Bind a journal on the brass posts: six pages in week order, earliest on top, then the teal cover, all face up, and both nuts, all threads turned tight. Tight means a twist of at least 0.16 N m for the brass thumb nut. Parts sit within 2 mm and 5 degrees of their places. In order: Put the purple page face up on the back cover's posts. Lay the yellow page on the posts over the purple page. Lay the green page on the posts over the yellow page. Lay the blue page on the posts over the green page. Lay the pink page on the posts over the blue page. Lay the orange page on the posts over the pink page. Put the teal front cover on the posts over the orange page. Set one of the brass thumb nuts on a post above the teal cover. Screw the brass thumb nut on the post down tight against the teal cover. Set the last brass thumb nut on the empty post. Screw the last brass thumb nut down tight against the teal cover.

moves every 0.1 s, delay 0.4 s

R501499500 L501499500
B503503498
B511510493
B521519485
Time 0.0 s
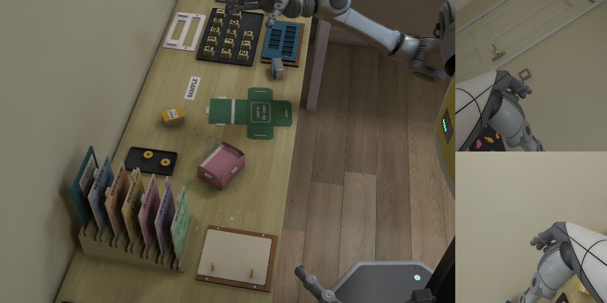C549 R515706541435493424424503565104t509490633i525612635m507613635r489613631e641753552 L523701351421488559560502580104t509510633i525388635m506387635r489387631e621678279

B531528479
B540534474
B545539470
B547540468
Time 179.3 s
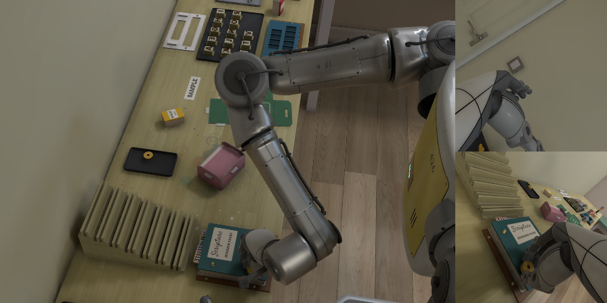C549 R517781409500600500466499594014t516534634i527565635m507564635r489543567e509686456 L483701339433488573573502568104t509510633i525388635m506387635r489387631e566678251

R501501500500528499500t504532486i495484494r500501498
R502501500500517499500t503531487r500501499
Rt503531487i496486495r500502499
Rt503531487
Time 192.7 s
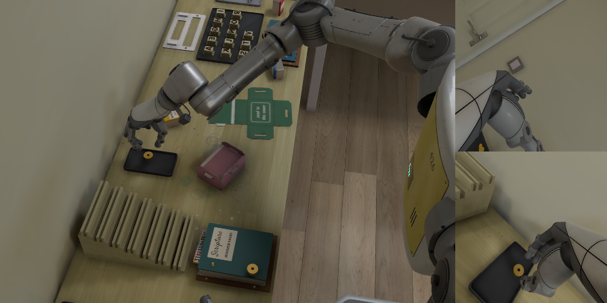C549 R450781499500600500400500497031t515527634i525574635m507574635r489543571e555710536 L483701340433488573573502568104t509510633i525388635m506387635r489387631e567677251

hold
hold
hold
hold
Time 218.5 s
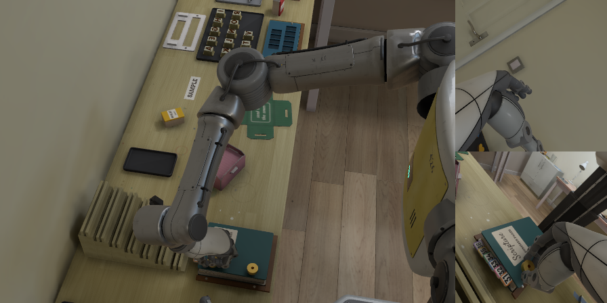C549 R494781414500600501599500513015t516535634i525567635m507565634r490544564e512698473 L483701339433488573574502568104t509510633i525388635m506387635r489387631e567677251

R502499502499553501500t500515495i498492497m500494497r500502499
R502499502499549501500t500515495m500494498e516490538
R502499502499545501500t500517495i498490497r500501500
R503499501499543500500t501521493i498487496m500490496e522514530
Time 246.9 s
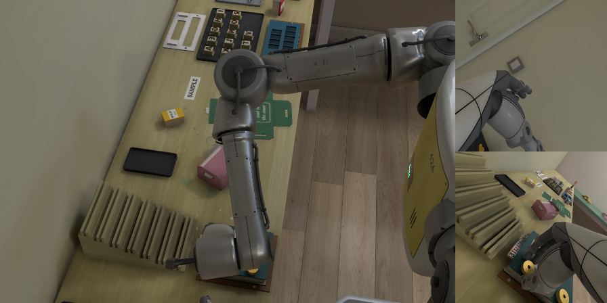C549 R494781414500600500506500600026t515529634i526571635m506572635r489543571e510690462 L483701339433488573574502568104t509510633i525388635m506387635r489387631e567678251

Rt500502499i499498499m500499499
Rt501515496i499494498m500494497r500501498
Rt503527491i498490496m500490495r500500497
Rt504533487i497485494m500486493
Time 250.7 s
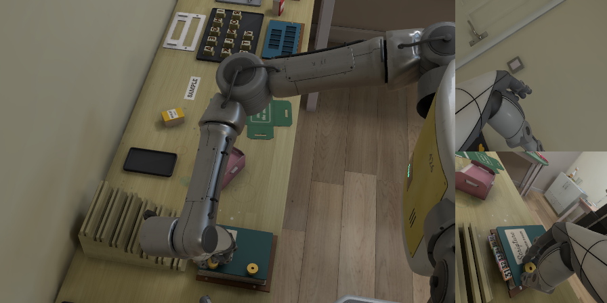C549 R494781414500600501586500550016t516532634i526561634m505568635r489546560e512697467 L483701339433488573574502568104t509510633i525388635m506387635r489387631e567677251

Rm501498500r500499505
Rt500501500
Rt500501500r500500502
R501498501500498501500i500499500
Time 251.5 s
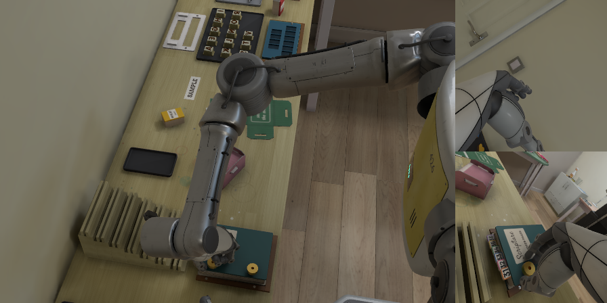C549 R494781414500600500586500551032t515527634i526574635m506574635r489543571e512697467 L483701339433488573573502568104t509510633i525388635m506387635r489387631e567678251

R502495500500457500500
R502497501500463501500m499500500
R502502501500469501500
R502506501500476500500
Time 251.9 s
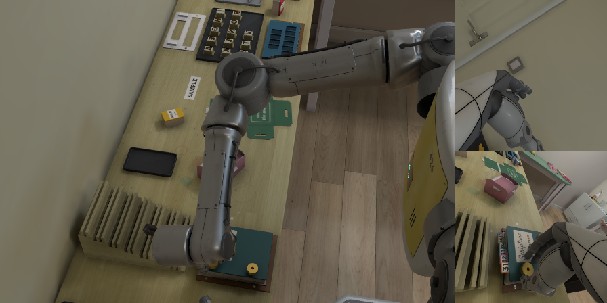C549 R494780414500600500562500578030t515528634i526573635m507574635r489543571e511695464 L483701339433488573573502568104t509510633i525388635m506387635r489387631e567678251

R501505500501486500500
hold
hold
hold
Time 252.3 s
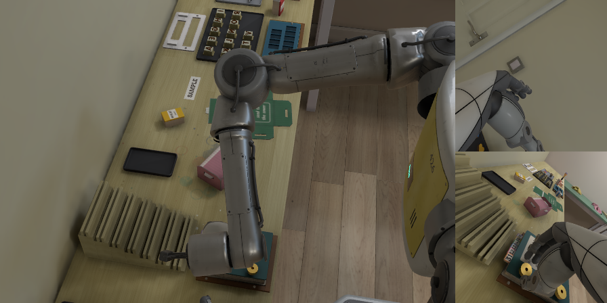C549 R494780414500600500514500599030t515528634i526574636m507574635r489543571e510691463 L483701339433488573574502568104t509510633i525388635m506387635r489387631e567678251

R501501501499500500500t500501500i500497500m500498500
R501503500t501504500i500493499m500495500
hold
Rt501504500i500494500m500495500
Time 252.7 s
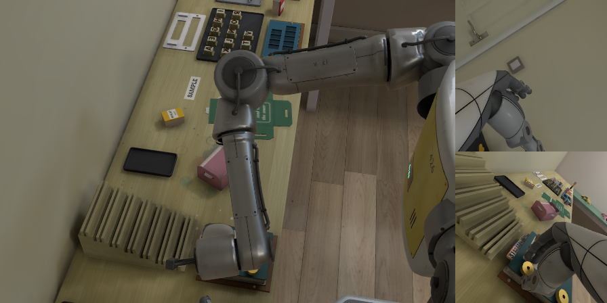C549 R494781414500600501506499600030t515528634i526574636m506574635r489543571e510691462 L483701339433488573573502568104t509510633i525388635m506387635r489387631e567678251

Rt500503500i500495500m500495500
Rt500499500i500495500m500495500
Rt500498500i500494500m500495500
Rt500505499i499496499m500498499
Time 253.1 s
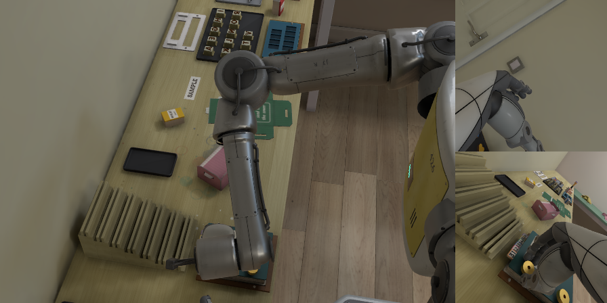C549 R494781413500600500506500600022t515531634i526568635m506570635r489543571e510691462 L483701339433488573573502568104t509510633i525388635m506387635r489387631e567678251

Rt502519495i498491497m500492496r500501498
Rt503531489i497485494m500487493r500500497
Rt504533487i497483493m499485493r500500497
Rt503533487i497482493m499484493r500500497
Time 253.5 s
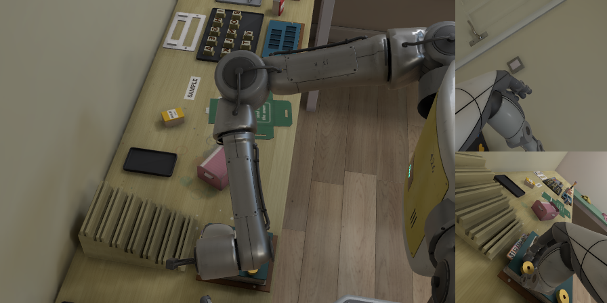C549 R494781414500600501506499600019t515530634i526566636m506565636r489543571e510691462 L483701339433488573574502568104t509510633i525388635m506387635r489387631e567678251

Rt503532487r500500497
Rt503532487r500500497
R501501500499502500500t503532487i497482493r500501497
R501501500499512500500t503532487r500501497
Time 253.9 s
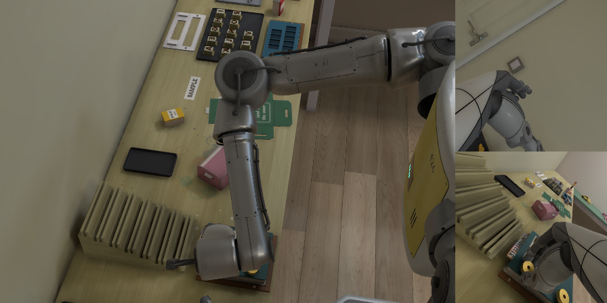C549 R494781413500600501506499600015t516534634i525565636m507564635r489543569e510691462 L483701339433488573573502568104t509510633i525388635m506387635r489387631e567678251

R500501500499522500500t503532487m499485492r500501497
R500501500500530500500t503533486r500501497e502508498
R501501501500535500500t503533486
R501501500499534500500t503532487i497485494m499483492r500501498
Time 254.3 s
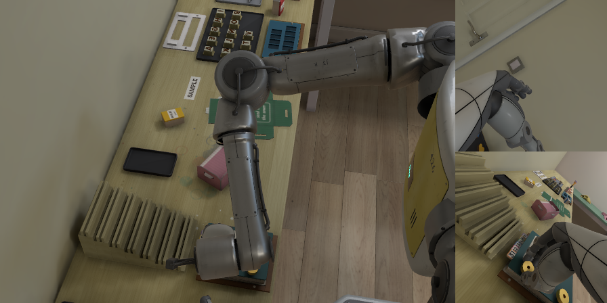C549 R494781413500600500509500600015t516533634i526565636m507564635r489544564e510691462 L483701339433488573573502568104t509510633i525388635m506387635r489387631e567678251

R502500500499528500500t503532487m499482492r500502499
R503500499499517500500t503532487i498488495m498480491
R502500499t503532487m498480491
Rt503532487
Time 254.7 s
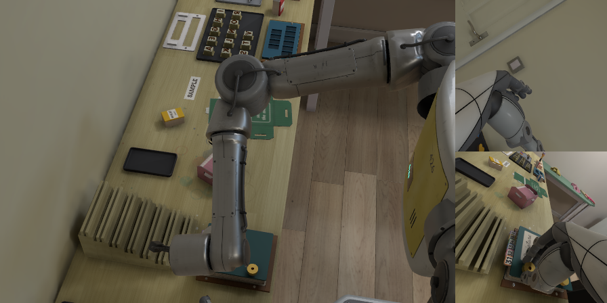C549 R494782414499600500550500587014t516534634i525562635m507566635r489545561e511694462 L483701339433488573573502568104t509510633i525388635m506387635r489387631e567678251

R502500500500502500500t503531486
Rt502531487i496488495
Rt503531487
Rt502531487
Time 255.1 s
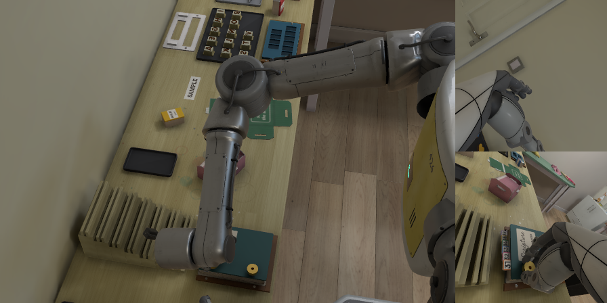C549 R494782414500600500566500576013t516534634i527561635m506566635r489547560e511696464 L483701339433488573573502568104t509510633i525388635m506387635r489387631e567677251

R502500500500504500500t503531487
R502500500500508500500t503531487
R502500500500513500500t503532487
R502500500500516500500t503532487
R502500500499518500500t503532486e501502505
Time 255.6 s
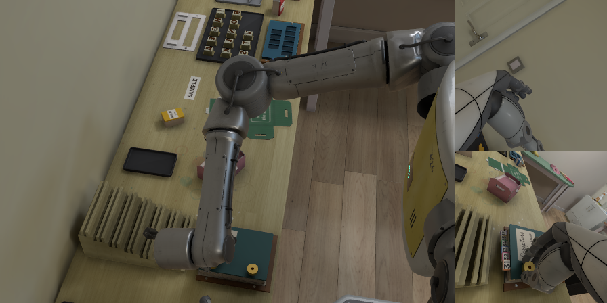C549 R494782414500600500566500575013t516534634i527562635m507566635r489547560e511696464 L483701339433488573573502568104t509510633i525388635m506387635r489387631e567678251

R502500501499517500500t503532486
R501500500500512500500t503532486
Rt503532486
Rt503532486
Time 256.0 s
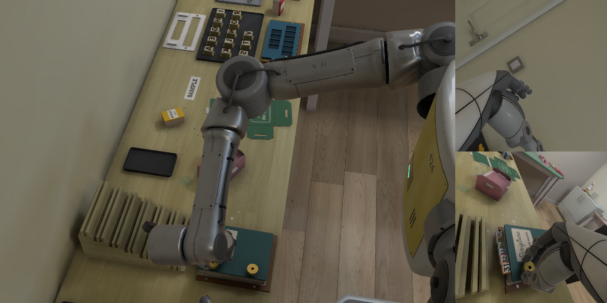C549 R494782414500600500577500564014t516534634i527562635m507566635r489547560e511698465 L483701339433488573573502568104t509510633i525388635m506387635r489387631e567678251

R502500500t503532486i496489495m498480490
Rt502525491i497492497m498484493
Rt500509498i499497499m500495498
Rt500499500i501500500m501500500
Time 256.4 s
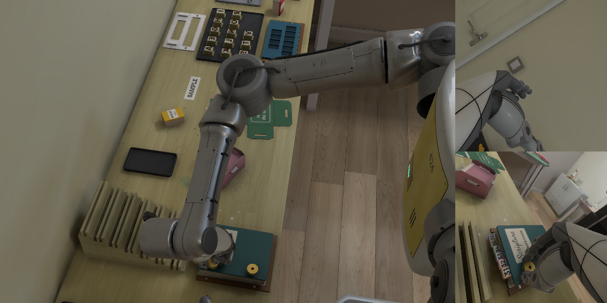C549 R494782414500600500586499551014t516534634i527561635m508567636r489547560e512698466 L483701339433488573573502568104t509510633i525388635m506387635r489387631e567677251

Ri500501500m501501500
Rm500501500
Rt500500499i499501500m500501500
Rt500498500i500503500m500503500
